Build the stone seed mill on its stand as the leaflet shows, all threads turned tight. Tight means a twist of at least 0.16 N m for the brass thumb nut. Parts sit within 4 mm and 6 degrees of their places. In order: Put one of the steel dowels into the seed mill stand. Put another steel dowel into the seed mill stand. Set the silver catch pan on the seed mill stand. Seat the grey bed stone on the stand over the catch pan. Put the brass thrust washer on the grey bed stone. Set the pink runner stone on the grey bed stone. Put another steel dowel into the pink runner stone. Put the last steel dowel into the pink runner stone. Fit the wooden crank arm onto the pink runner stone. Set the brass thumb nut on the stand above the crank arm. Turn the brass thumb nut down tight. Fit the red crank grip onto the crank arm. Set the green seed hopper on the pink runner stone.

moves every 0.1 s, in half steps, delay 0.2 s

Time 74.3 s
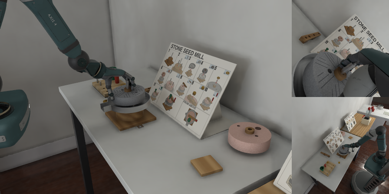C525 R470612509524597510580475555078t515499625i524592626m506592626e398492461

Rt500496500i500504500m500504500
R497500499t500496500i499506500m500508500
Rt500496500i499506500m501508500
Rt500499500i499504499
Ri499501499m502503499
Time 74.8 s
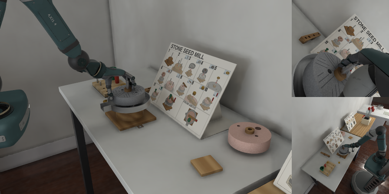C525 R470611509524597510580474555090t515493624i525599626m505598626e397492461

R499500498
hold
Rm501499500
hold
Ri500499500m500498500
Ri500499501
R499502498m500498501
Rm500498501
Ri499498501m500498501
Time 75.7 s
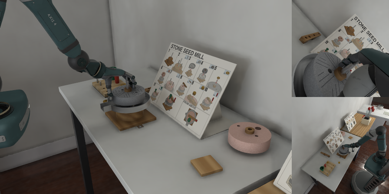C525 R470611509524597510580475555093t515493624i524602625m507602625e397492461

Ri499497501
R499498498t500494499i499503499m500505500
R497494497504502499500i499504499m500507500
R497488497508504497500i499505498m500507500
R499484496509506497500
R499480496510506499500i498501499m499500500
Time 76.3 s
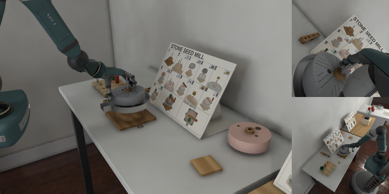C525 R469610508525596512580473553096t515488623i524606624m507607626e396492460

R499474496508506499500
R501478491m500499500
R509490484504506499500i499498501
R513506483502506499500i499497501
R515518482500506500500i500496501
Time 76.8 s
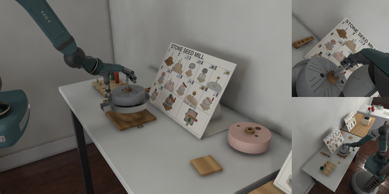C525 R470605507527595516582469548096t515488623i523607623m506607626e393490457

R514516491i501498501
R516508505i501501500
R518502515i501502500
R517500520500498500500
R509502520500496500500
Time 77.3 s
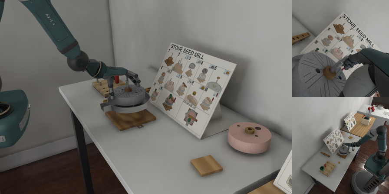C525 R474608506527595515583469546096t515488623i523605624m507607626e398492459

R494506525500494500500
R486510528502492499500t503506502
R486514528502494499500t505509503
R488512527502494499500t505510504
R492506526502494499500t505511504
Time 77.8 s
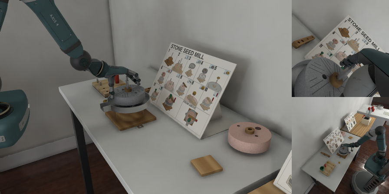C525 R472610512526595516581470550096t513482621i523606624m507607626e399493462

R494502525501494497500t504512504
R496502525501494497500t504513504
R498500526500496500500t502513504
R500500525500496500500t500513504
R496500520502496499500t498513504
